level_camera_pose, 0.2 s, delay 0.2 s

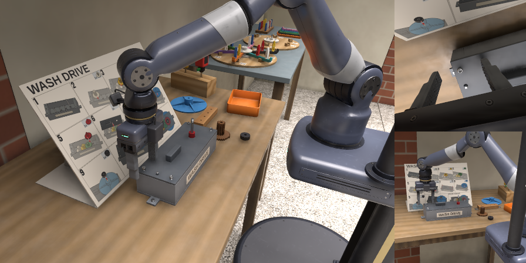R -105 409 532, 0 100 0, 40 0 92, 68. Base. Camera 493, 2 51 86, 100 -4 0
R474602383500600500540500592068 B500500500

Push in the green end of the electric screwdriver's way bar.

R477594391495600503541499591068
